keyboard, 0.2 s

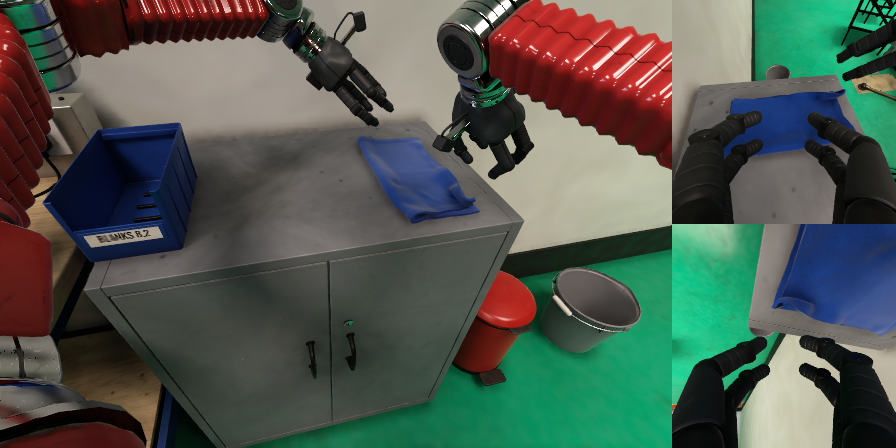R 256 276 480, 41 85 33, -55 -6 83, 35, tips 18 -26 146, 18 25 146, -18 26 146, -18 -25 146. L 78 240 615, 74 67 5, 7 0 -100, 50, tips 18 34 147, 18 -33 147, -18 -33 146, -18 33 147. Camera 1294, 0 66 75, 100 0 0

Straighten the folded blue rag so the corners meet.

R> a8 f3 w2 q7 l2 x7
